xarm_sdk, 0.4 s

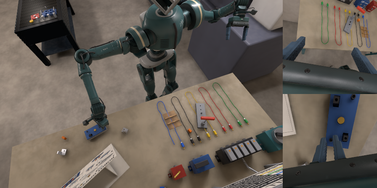R 261 -663 66, 9 -25 -96, -96 -29 -1, 16. L 343 339 321, 58 -45 -68, -42 -88 23, 110. Base. Camera 700 -551 1025, -45 22 -87, 55 83 -7
right.set_servo_cartesian([261.5, -662.8, 65.6, -179.3, -15.3, -73.5])
right.set_gripper_position(122)
left.set_servo_cartesian([343.3, 338.9, 321.3, 161.5, -44.4, -12.4])
left.set_gripper_position(850)
base.move(0.0, 0.0, 0.0)

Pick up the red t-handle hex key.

right.set_servo_cartesian([291.1, -616.1, 117.5, -180.7, -14.5, -63.0])
left.set_servo_cartesian([343.1, 339.1, 321.2, 161.5, -44.4, -12.3])
base.move(-0.1, 0.0, 0.0)
